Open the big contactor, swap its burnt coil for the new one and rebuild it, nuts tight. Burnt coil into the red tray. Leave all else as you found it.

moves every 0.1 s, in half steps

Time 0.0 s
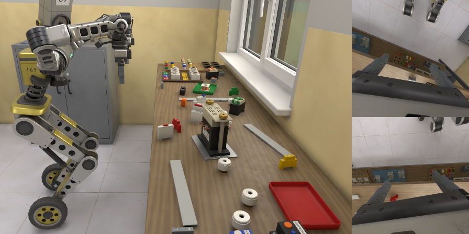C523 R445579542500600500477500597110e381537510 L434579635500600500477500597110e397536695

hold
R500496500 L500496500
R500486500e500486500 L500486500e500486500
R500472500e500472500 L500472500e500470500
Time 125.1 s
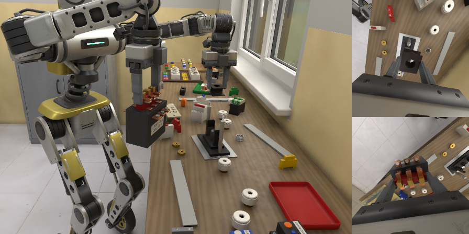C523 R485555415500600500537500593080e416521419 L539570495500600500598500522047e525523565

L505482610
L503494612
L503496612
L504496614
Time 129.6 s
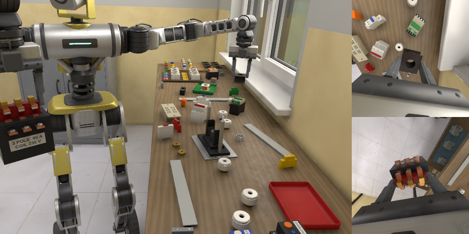C523 R416555391500600500578500562080e358520429 L571574542500600500596500470047e519533590

B500500440
B500500451
B500500466
L501500504 B500500483
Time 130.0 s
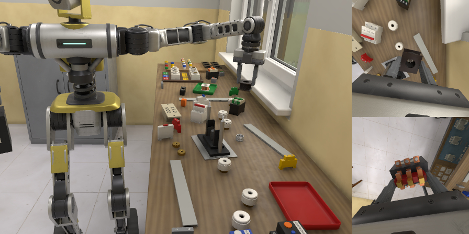C523 R394555392500600500587500550080e343520437 L571573518500600500590500457047e526533572

R503494501 B505500493
R505494503 L501500504 B516500491
B530500482
R498500494 B543499472
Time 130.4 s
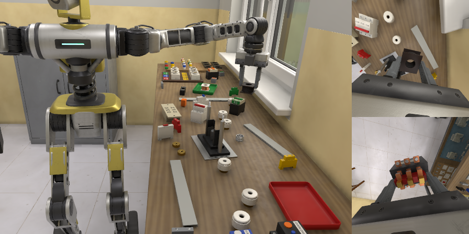C523 R392554387500600500588500547080e341520434 L572574507500600500589500454047e528533563

B552498465
R497498499 B559498460
R498498501 L499498498 B563498458
L499498498 B564497458
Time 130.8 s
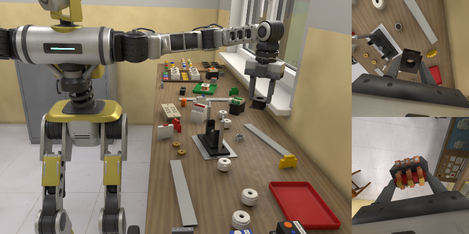C523 R378554365500600500593500537080e334520418 L571574464500600500583500444047e534533524

B561497460
B555498463
B547499468
B536499475
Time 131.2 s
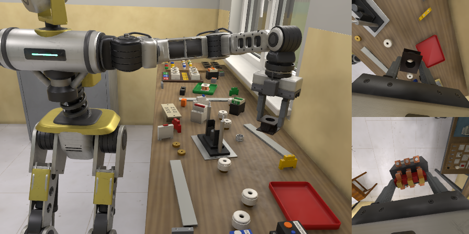C523 R363555345500600500597500526080e325520403 L566574422500600500576500435047e536533486

B524499484
R501492504 L500498508 B510500493
hold
R504492505
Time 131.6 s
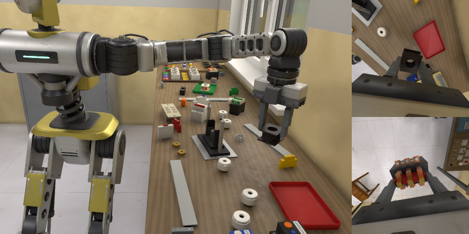C523 R359555340500600500597500523080e322520399 L563574412500600500574500433047e536533477

hold
hold
hold
hold
hold
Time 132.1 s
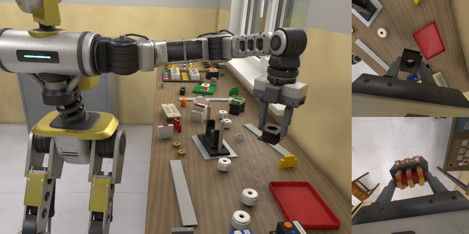C523 R359554341500600500597500523080e322520399 L564574412500600500574500433047e536533477

L517512495
L539528490
L558544484
L567552481
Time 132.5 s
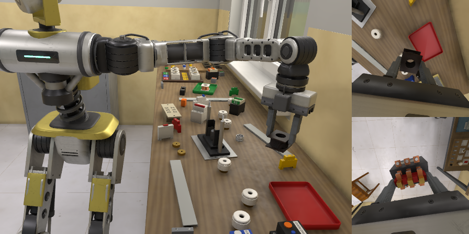C523 R359554341500600500597500523080e322520399 L571579410500600500574500433047e537534473

L569558480
L567560481
L558562484
L546564488
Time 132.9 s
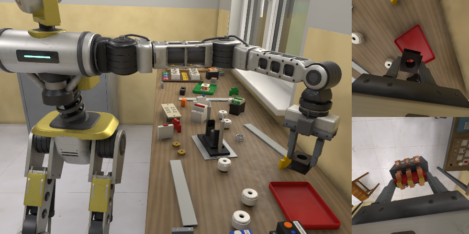C523 R359554341500600500597500523080e322520399 L584592406500600500574500433047e539535462

L529558493
L515548495
L506526498
hold
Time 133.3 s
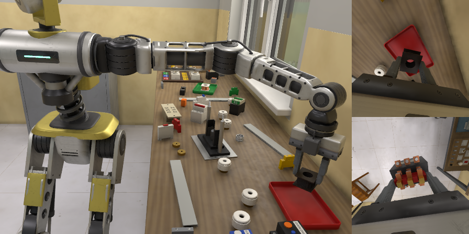C523 R359554341500600500597500523080e322520399 L589602405500600500574500433047e539536456

hold
hold
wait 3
L499500503
hold
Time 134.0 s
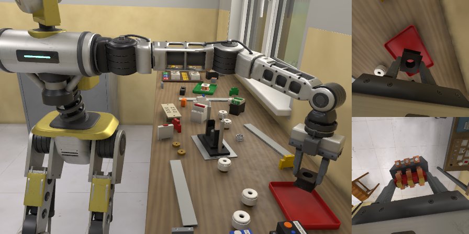C523 R359555341500600500597500523080e322520399 L589602405500600500574500433047e539536457

hold
L500500500
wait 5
L500520500
L500544500
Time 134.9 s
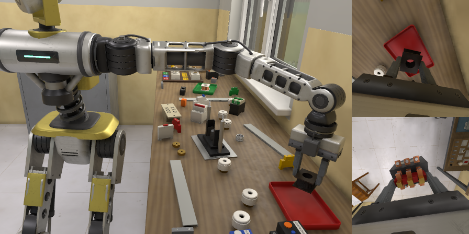C523 R359554341500600500597500523080e322520399 L589604405500600500574500433047e539536456

L500556500
L500552500
L501542502
L501532502500500500517
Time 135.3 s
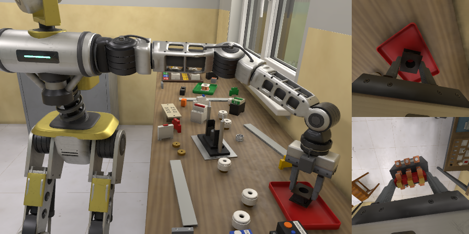C523 R359554341500600500597500523080e322520399 L589615405500600500574500433047e539538452

L501518502
hold
hold
hold
hold
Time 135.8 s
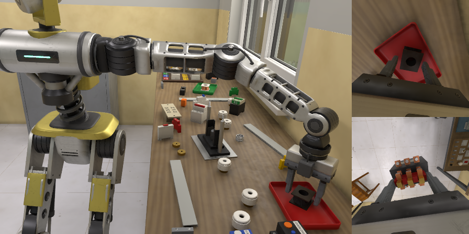C523 R359555341500600500597500523080e322520399 L589618405500600500574500433064e539538451

L497464503500506500500
L494430506500514500500
L484408524498522501500
L471406541501528502503e494490581
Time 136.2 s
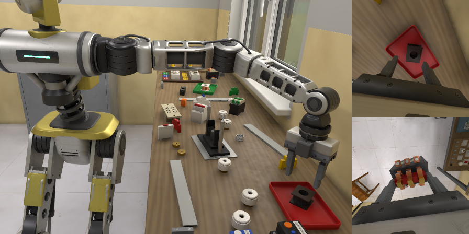C523 R359555341500600500597500523080e322520399 L586603408500600500566500424066e539536459

L459410557500532500500e489490592
L449420566500532500500
L445428574501532502500
L444434570501532502500
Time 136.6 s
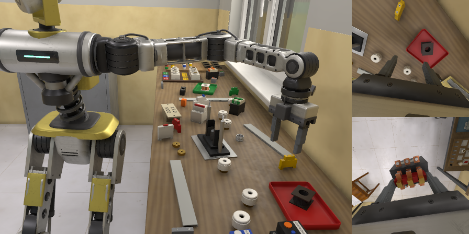C523 R359555341500600500597500523080e322520399 L576586422500600500546499411067e535533479

L453446559501532502500
L464460547501530502500
L479480527501520502500
L492494509
